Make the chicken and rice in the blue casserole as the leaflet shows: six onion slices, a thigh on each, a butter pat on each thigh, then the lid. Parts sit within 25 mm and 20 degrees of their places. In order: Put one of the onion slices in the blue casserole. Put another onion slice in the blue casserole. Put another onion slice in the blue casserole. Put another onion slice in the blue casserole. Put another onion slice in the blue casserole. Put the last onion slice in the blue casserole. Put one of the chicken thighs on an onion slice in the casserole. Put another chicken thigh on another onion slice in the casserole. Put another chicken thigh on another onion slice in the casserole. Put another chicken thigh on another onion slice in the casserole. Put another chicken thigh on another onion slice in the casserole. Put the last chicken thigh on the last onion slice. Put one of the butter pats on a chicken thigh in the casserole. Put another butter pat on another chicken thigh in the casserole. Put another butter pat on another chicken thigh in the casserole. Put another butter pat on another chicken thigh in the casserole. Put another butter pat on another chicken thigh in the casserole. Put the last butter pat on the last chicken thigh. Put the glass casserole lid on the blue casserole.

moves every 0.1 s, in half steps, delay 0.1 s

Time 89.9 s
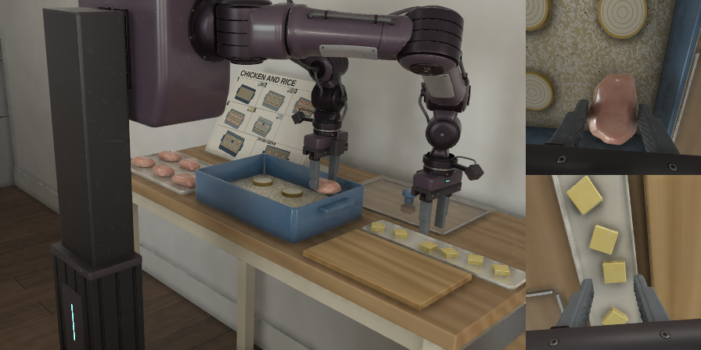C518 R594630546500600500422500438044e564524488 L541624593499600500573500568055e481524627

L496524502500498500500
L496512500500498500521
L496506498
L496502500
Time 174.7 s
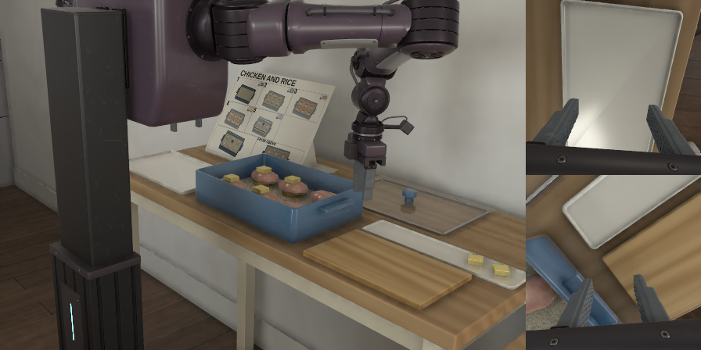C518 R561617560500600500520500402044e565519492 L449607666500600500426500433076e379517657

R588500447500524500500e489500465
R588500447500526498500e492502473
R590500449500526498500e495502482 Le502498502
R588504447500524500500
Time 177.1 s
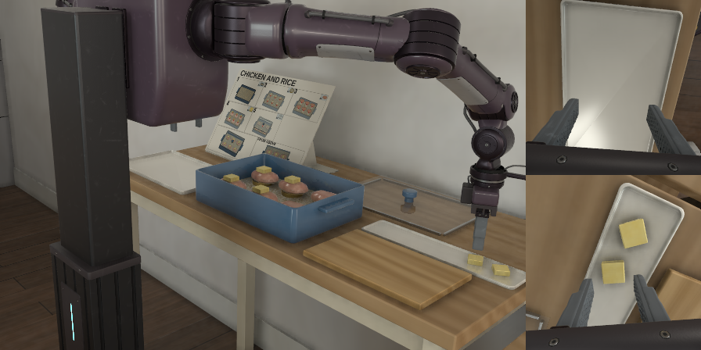C518 R614632531500600500465500406044e564526488 L449607666500600500426500433076e379517657

R498538498500502500500e506514524
R496530498e506508522
R498516500500502498482
R498506498
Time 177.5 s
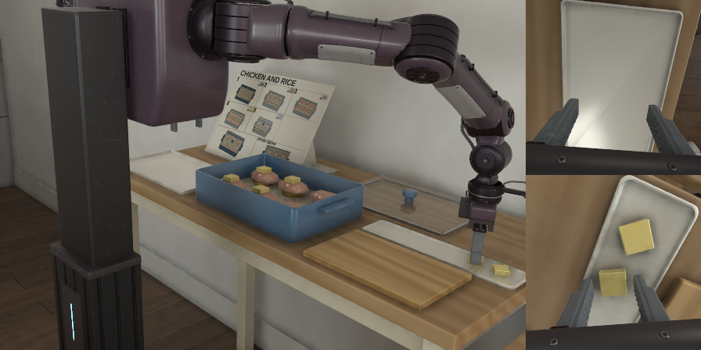C518 R614639531500600500464500407044e565528491 L449607666500600500426500433076e379517657

hold
hold
hold
R498500500
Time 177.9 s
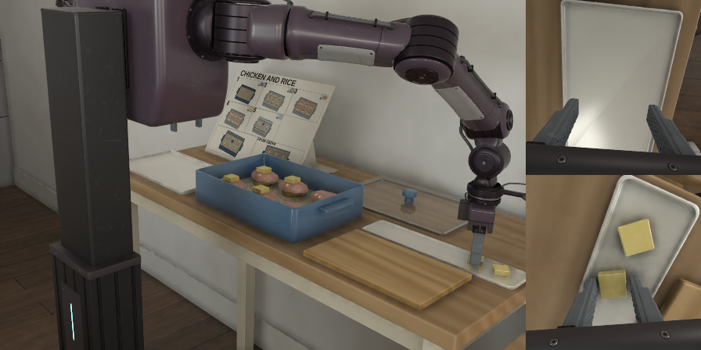C518 R614640531501600500463500407036e565528491 L449607666500600500426500433076e379517657

hold
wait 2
R498482500
R496460500
R486432507502504502500
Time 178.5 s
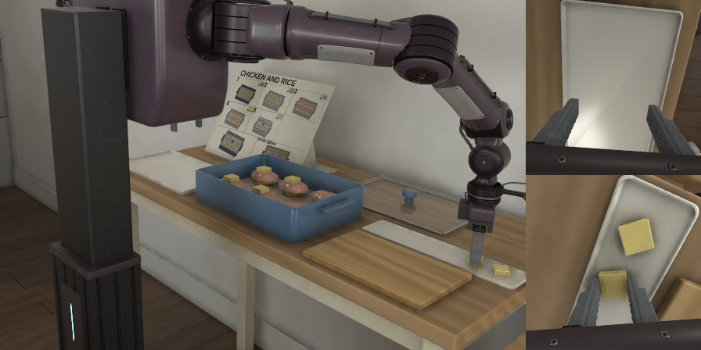C518 R614638531501600500464500407029e565528491 L449607666500600500426500433076e379517657

R471412518500510502500
R454414534500514500500
R438430551500514500500
R424450562498514500500
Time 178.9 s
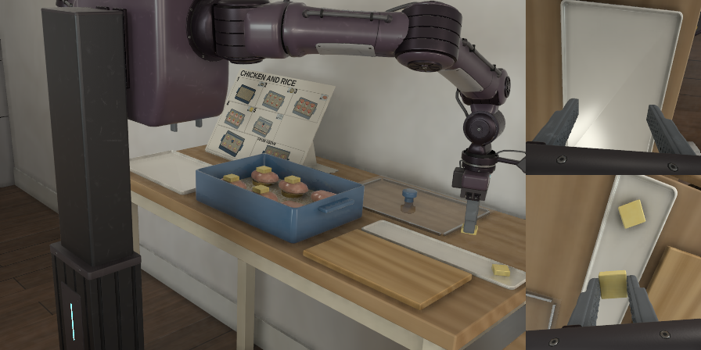C518 R608622535501600501458501409029e563522484 L449607665500600500426500433076e379517657

R419466566498512502500
R417482568500512502500e508490531
R415490569500514500500
R415494571500514500500
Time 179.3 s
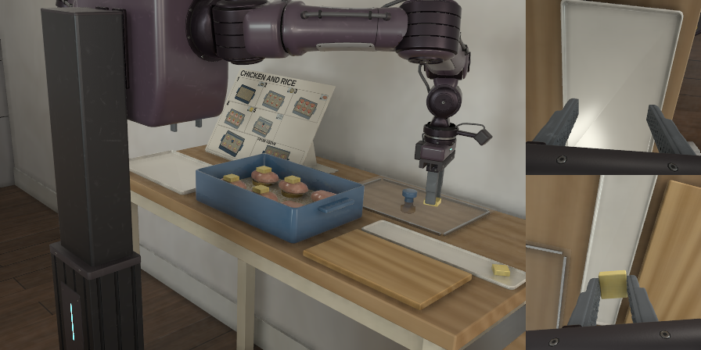C518 R591614550500600500449500414029e563520486 L449607666500600500426500433076e379518657

R413498571502512502500
R413500571502512502500
R415500569500514500500
R415502569500514500500
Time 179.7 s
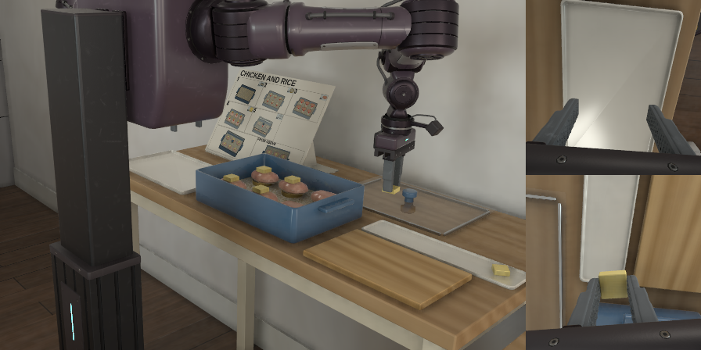C518 R572613566500600500440500420029e566520497 L449607666500600500426500433076e379518657

R415504569500512502500e504494582
R419508566500512502500e499484588
R425512564502512500500e492496587
R434522553502512500500
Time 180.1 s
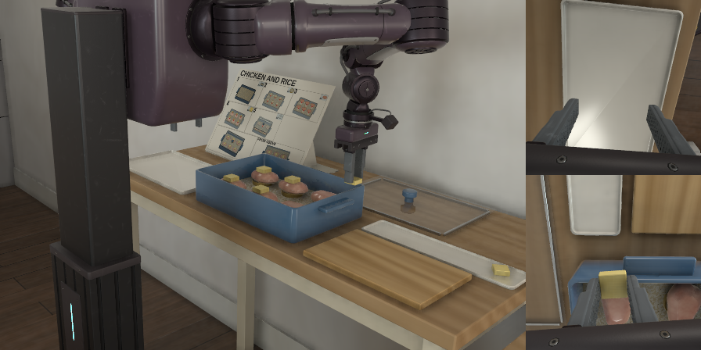C518 R554614582500600500432500426029e567519514 L449607666500600500426500433076e379517657

R445528542500510500500
R466534525500506500500
R485536511502504500500
R496526500
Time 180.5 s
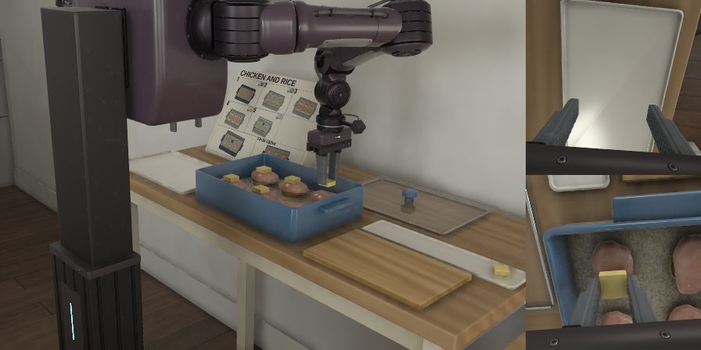C518 R542621592500600499427500431029e564523528 L449607666500600500426500433076e379517657

R500514496500502500515
R500506496500500500500
R498504498
hold
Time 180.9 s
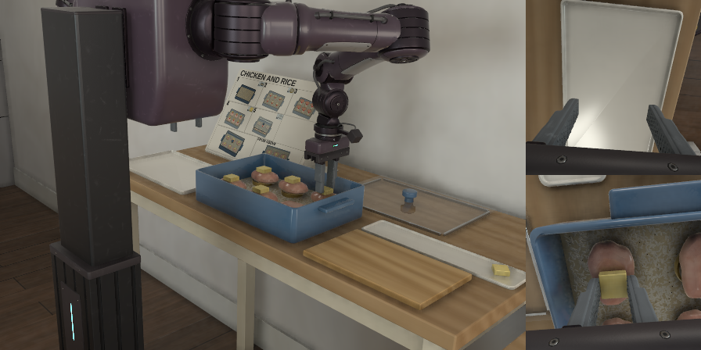C518 R541625593500600500426500432029e564526529 L449607666500600500426500433076e379517657

hold
hold
R502498496
hold
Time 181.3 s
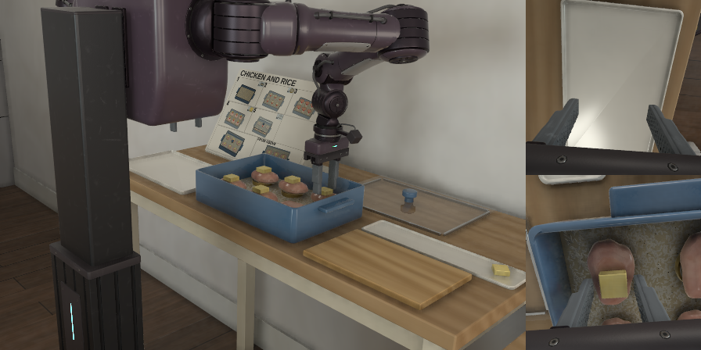C518 R541625593500600500427500432044e564526529 L449607666500600500426500433076e379517657

hold
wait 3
R500500494
hold
R502498496
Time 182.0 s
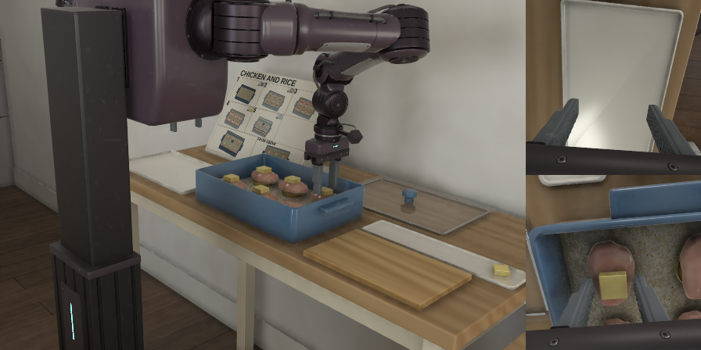C518 R541625592500600500427500432044e564526529 L449607666500600500426500433076e379517657

hold
hold
R500484496
R502468494
R519460481500496500500
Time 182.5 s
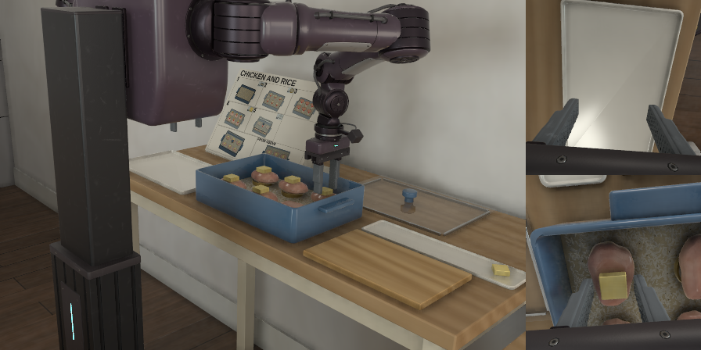C518 R541624592500600500427500432044e564525529 L449607666500600500426500433076e379517657

R537462463500492500500e511474455
R558470445502488500500e511472435
R573480430500486500500
R579488426500484502500
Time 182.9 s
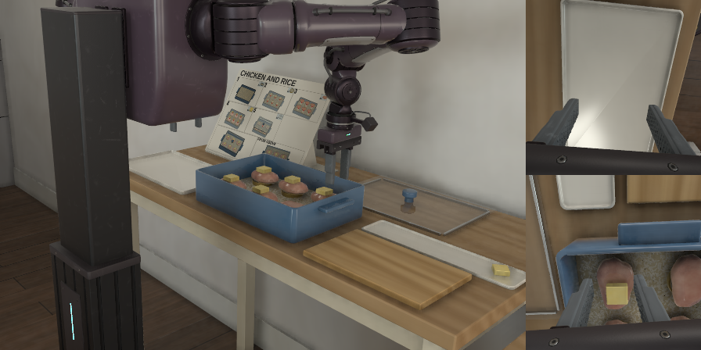C518 R549616585501600501431501428044e566520518 L449607666500600500426500433076e379517657

R581494426500484500500
R581498426500484500500
R579498428500484500500
R579498428500484498500e490494449
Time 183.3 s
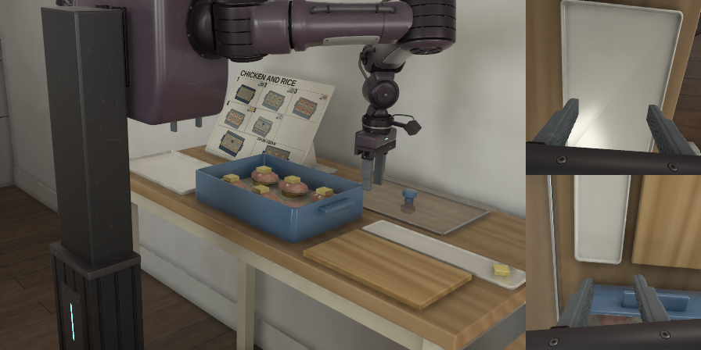C518 R567615569500600501440500420044e566518500 L449607666500600500426500433076e379517657

R579498428498484498500
R579498428500484500500
R579500426500484500500
R579500426500484498500
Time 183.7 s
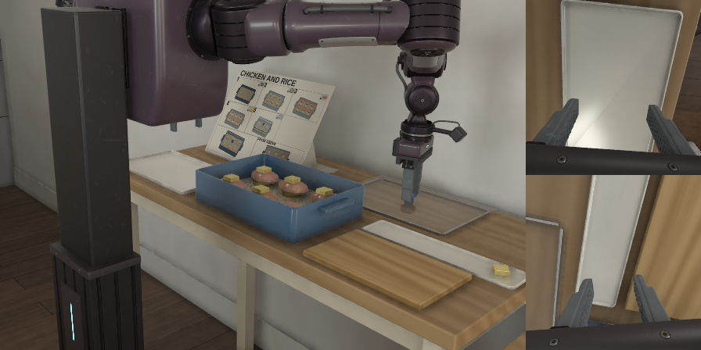C518 R585614553500600501450500413044e564518488 L449607666500600500426500433076e379517657

R579500428500484498500
R579504428500484500500e498494496
R577508430500484500500e503498508
R577516432500484498500e505504514
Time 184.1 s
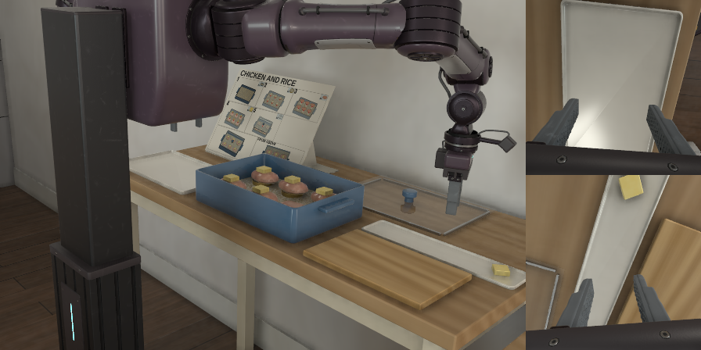C518 R603615537499600501462500408044e562518482 L449607666500600500426500433076e379517657

R573530432498484498500e509512519
R562542443500486498500e510528527
R545552457500488498500
R524546476500490498500
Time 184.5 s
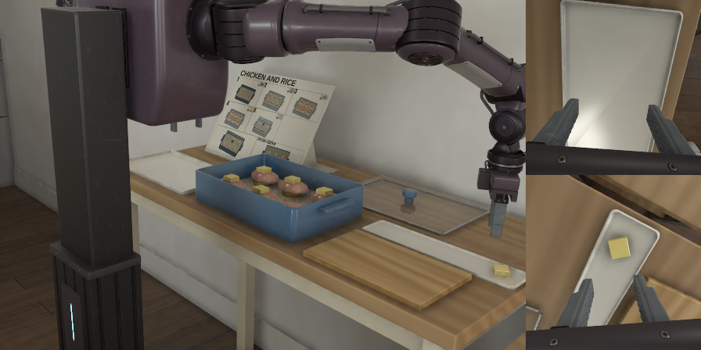C518 R620622523499600500473500404044e563521485 L449607666500600500426500433076e379517657

R507530491500494498500
R498514498
hold
R496498500500500500500
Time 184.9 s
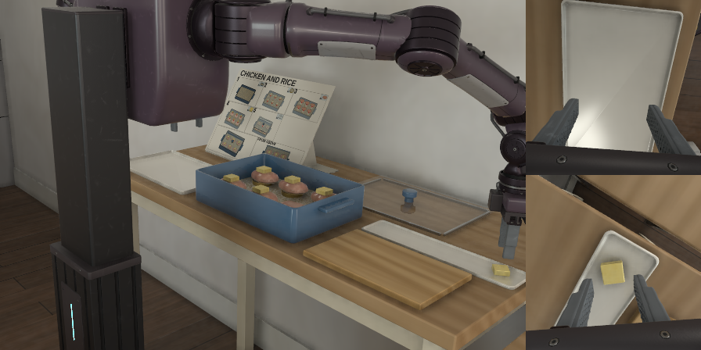C518 R623630519500600500478500403044e564525489 L449607666500600500426500433076e379517657

hold
R498498500
hold
hold
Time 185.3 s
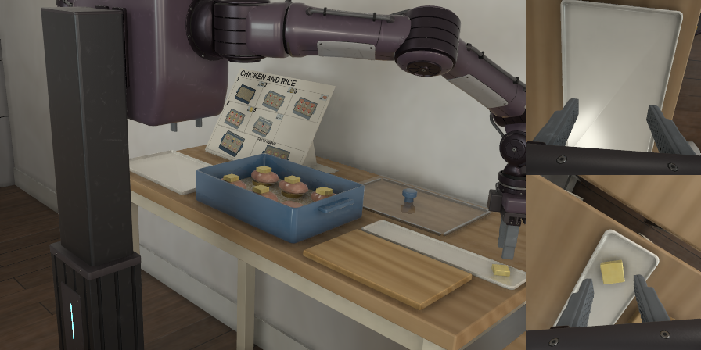C518 R623630519500600500478500403044e564525489 L449607666500600500426500433076e379517657

R496496500
R496496502
hold
R496498500
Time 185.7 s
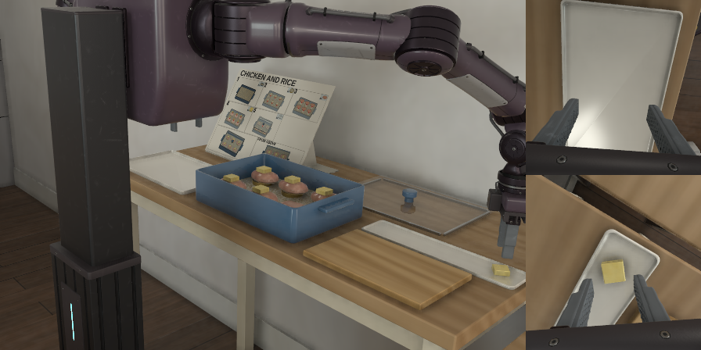C518 R623629520500600500478500403044e564525489 L449607666500600500426500433076e379517657

hold
hold
R496510498500496500500
R496526498500494500500
R496536498500494500500
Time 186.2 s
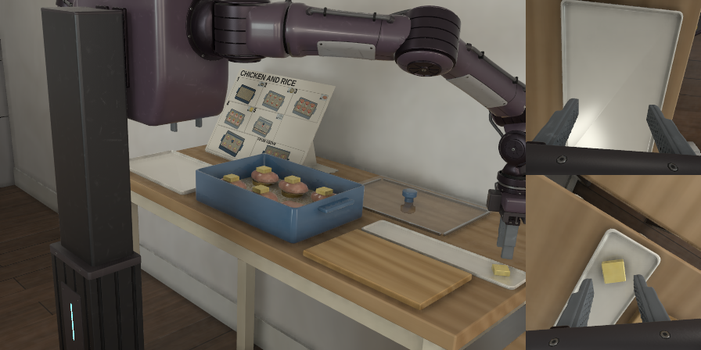C518 R623631520500600500479500402044e564525489 L449607666500600500426500433076e379517657

R496538498500494500500
R496528498
R498516498500498498482
R496506500
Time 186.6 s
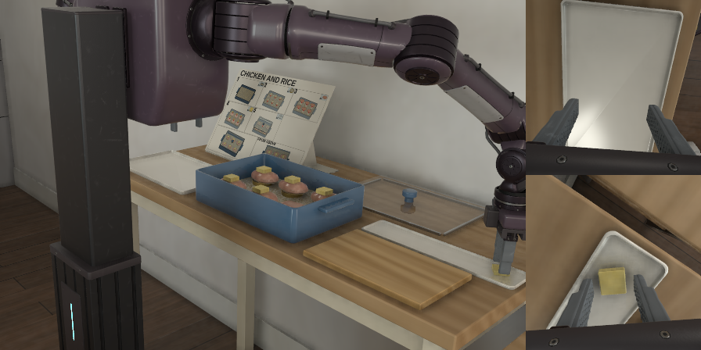C518 R623639520499600500483500402044e565529492 L449607666500600500426500433076e379517657

R496502500
hold
hold
hold
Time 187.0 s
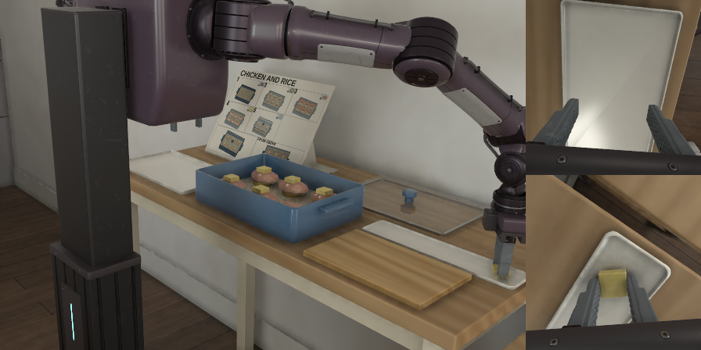C518 R623640520500600500483500401029e565529492 L449607666500600500426500433076e379517657

hold
R498482498
R496460500500502500500
R486432505500508500500
R471414510500512500500
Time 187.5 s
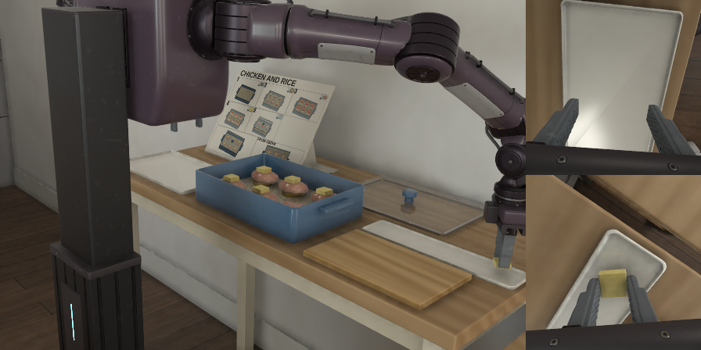C518 R622634520500600500482500402029e564527490 L449607666500600500426500433076e379517657

R449416522500514500500
R430430533500516500500
R417450542500516502500
R409466547500516502500
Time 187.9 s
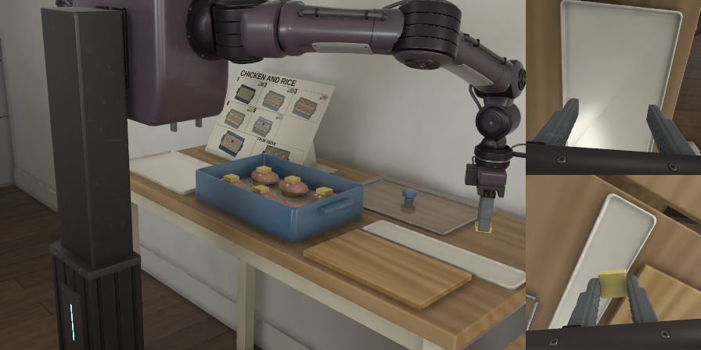C518 R610617526501600500471501404029e561521479 L449607665500600500426500433076e379517657

R405480549500516502500e493492486
R403488549500516500500
R403494549500514500500
R401498548500514502500
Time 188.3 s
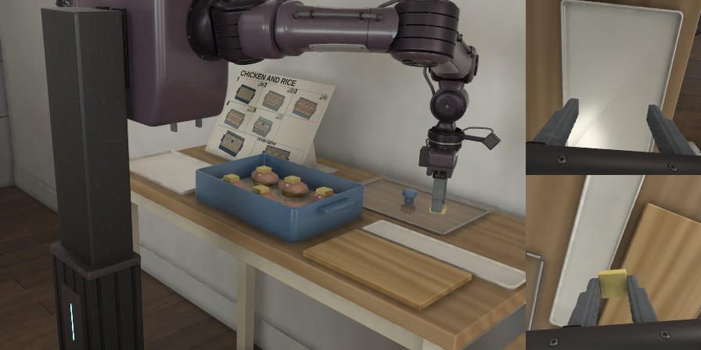C518 R590613537501600500459501409029e558520474 L449607666500600500426500433076e379517657

R401500548500516502500
R403500549500516502500
R403498549500516502500e517492545
R403498547500516500500
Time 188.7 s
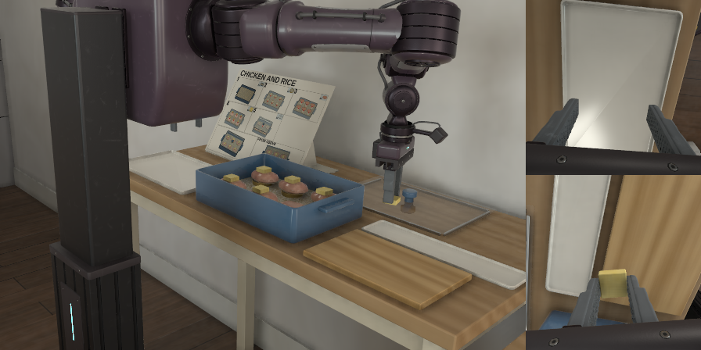C518 R568613548500600500449500414029e560520478 L449607666500600500426500433076e379517657

R405498547500516500500
R403500549500516502500
R403504547500516502500
R405504547502514500500
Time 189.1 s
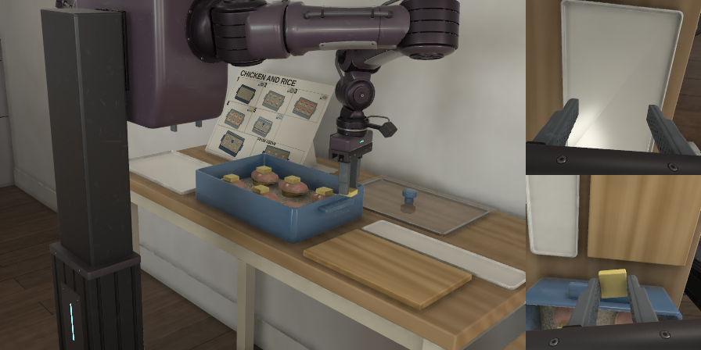C518 R547613560500600500439500421029e565519491 L449607666500600500426500433076e379518657

R409510545502514500500
R413516543500514502500e502498604
R427522538500514502500e495490599
R444528528500512500500e492504579
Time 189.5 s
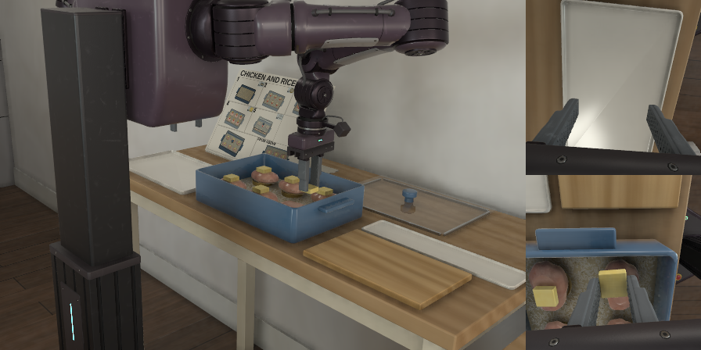C518 R527616570500600500431500428029e567520512 L449607666500600500426500433076e379517657

R463534515500508500500
R482534505502504502500
R496526498502502502500
R500514496502502500515
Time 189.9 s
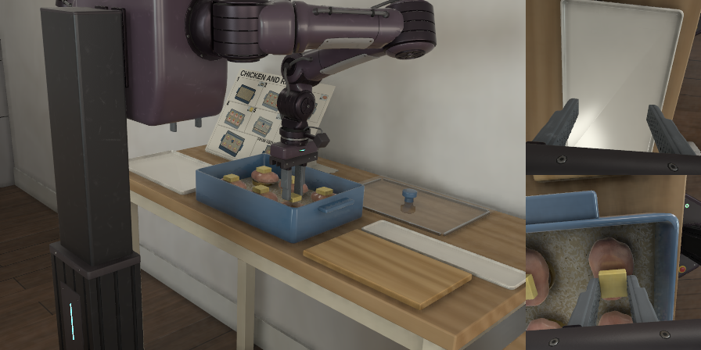C518 R520624574500600500427500432029e565523524 L449607666500600500426500433076e379517657

R500506498
hold
R500500498
hold
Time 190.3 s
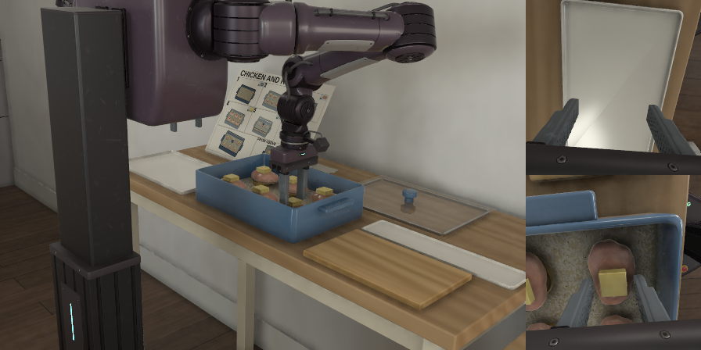C518 R520625574500600500426500432044e565525524 L449607666500600500426500433076e379517657

hold
R500500496
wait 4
R502500496
hold
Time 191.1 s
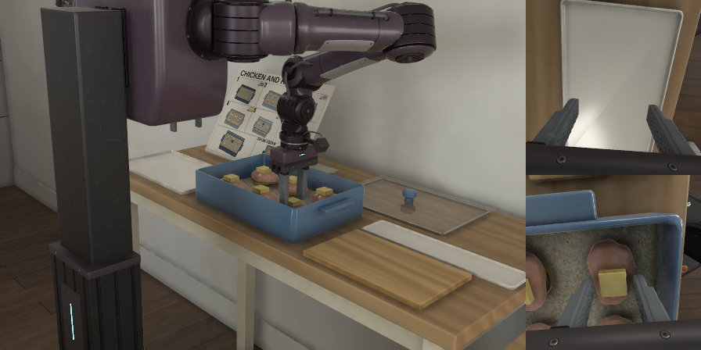C518 R520625574500600500426500432044e565525524 L449607666500600500426500433076e379517657

R502500496
hold
hold
hold
R500484496
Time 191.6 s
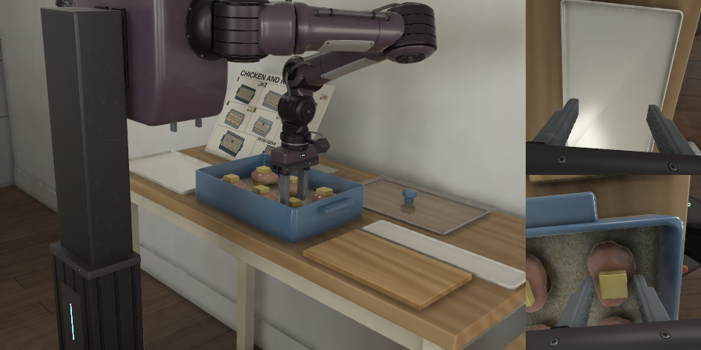C518 R521625573500600500426500432044e565525524 L449607666500600500426500433076e379517657

R504470498
R522466498
R548470498500502500520
R578478498498506500500
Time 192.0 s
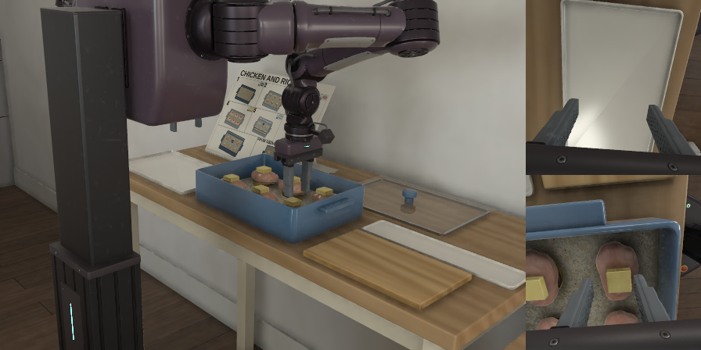C518 R524620573500600500426500433044e566522521 L449607666500600500426500433076e379517657

R598486499500508500500
R608490498500510500500e503482454
R608494498500510500500
R608496502500508500500
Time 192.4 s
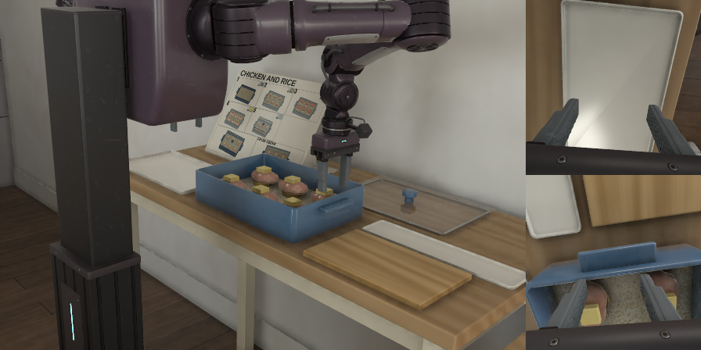C518 R546617574500600500422500438064e567518510 L449607666500600500426500433076e379517657

R608498500500508500500
R608498498500508498500
R606500498500508498500
R606500500500508498500
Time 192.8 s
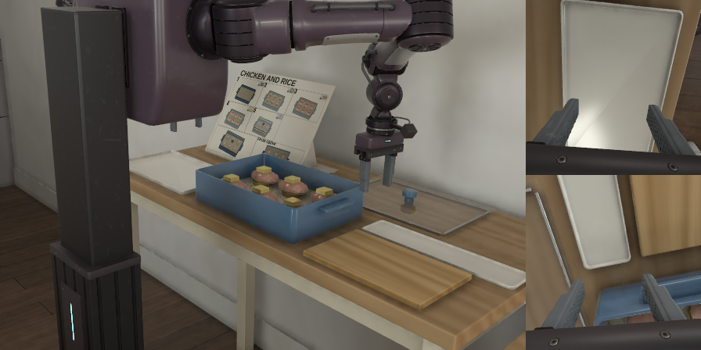C518 R571617574500600500418499443064e567518506 L449607666500600500426500433076e379517657

R608500500502508498500e500500526
R606502500502510500500e499500538
R604504500500510500500
R598510501500508498500
